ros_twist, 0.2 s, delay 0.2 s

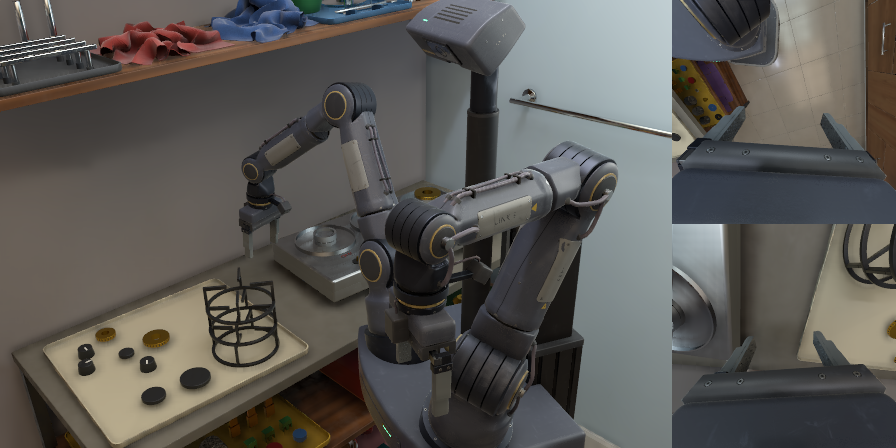R 267 -584 951, 6 -9 -99, 82 57 0, 83. L 218 306 1169, 0 0 -100, 0 100 0, 110. Base. Camera 531 1015 1781, -25 -86 -44, -95 30 -5

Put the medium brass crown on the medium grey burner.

right_twist: {linear: {x: 0.218, y: 0.080, z: -0.048}, angular: {x: 0.08, y: 0.06, z: 0.48}}
right_gripper: {position: 0.083}
left_twist: {linear: {x: 0.002, y: 0.000, z: 0.000}, angular: {x: 0.00, y: 0.00, z: 0.00}}
left_gripper: {position: 0.110}
cmd_vel: {linear: {x: 0.000, y: 0.000}, angular: {z: 0.00}}
